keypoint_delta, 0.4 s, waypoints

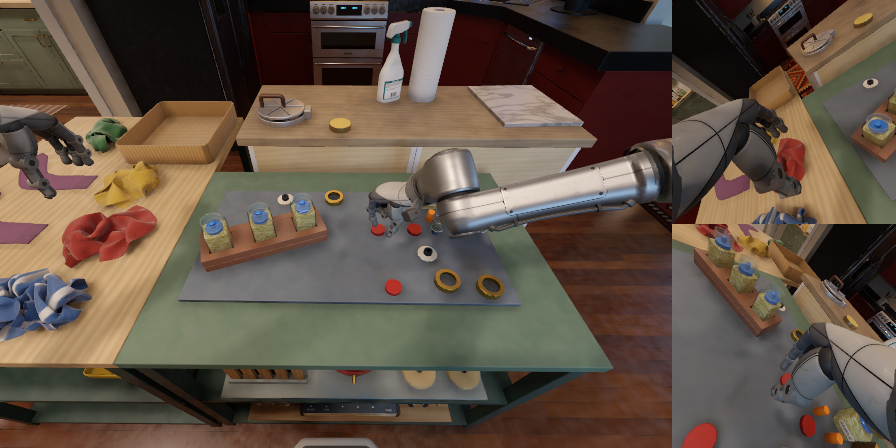R 110 483 458, 0 100 1, -64 -1 77, 15, tips 15 29 134, 16 72 135, 7 47 80, -11 43 71. L -480 295 410, 0 100 0, 10 0 -100, 78, tips 11 -4 134, 25 -97 136, 7 -98 135, -11 -98 131. Base. Head 0 46. Camera 601, 0 72 70, 100 0 0

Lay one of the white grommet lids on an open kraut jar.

R631552499501499493502500504t500499500i500500500m500500500r500500500 L501500500499499504499499495t500499500i500500500m500500500r500500500 B500500500
